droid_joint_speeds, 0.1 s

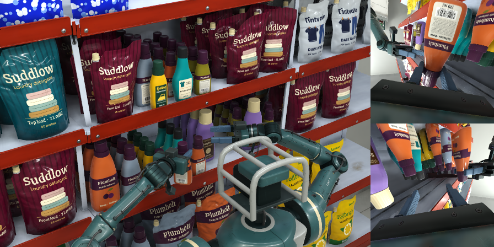R joints 102 69 -59 127 100 -35 19, 402 -114 1243, 57 82 -5, -82 57 0, 68. L joints 113 58 -66 129 89 -39 38, 373 41 1238, 53 -84 -13, 84 53 -1, 39. Torso joints 283. Base. Camera -830 854 2121, 73 -50 -47, -56 -83 0

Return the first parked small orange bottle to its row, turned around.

[-0.85, -0.33, 0.99, -0.55, 1.61, -0.66, -1.65, 0.38, -0.46, -0.66, 0.22, -0.50, 1.00, 0.19, -1.40, 1.00, 0.010, 0.000, 0.000, 0.00]
